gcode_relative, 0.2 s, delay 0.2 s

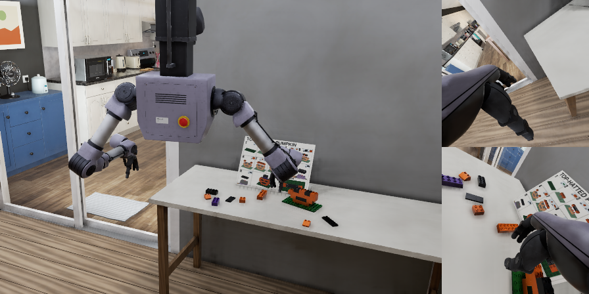R 417 -415 100, 1 0 -100, 80 60 1, 44, tips 15 17 124, 23 77 126, 5 76 126, -11 40 66, -27 38 59. L 330 350 147, 0 0 -100, -100 0 0, 96, tips 15 12 123, 26 -105 124, 5 -106 125, -16 -106 122, -40 -102 103. Base. Camera -1572 -456 929, 94 16 -30, 18 -98 2

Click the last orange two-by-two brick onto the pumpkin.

T1 G91 G1 X-1.6 Y46.5 Z-10.2 A-0.3 B-0.3 C14.4 S44.1
